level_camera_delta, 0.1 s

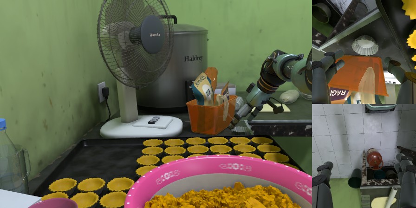R 889 176 769, 0 100 0, -99 0 15, 126, tips 0 -75 146, 12 74 147, -12 74 147. L 270 282 932, -35 81 47, -71 10 -69, 83, tips 0 51 146, 12 -49 147, -12 -49 147. Camera 1158, -1 22 97, 100 5 0

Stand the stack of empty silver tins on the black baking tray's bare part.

R500501500 L500502501500500500499t500497500i500502500m500502500
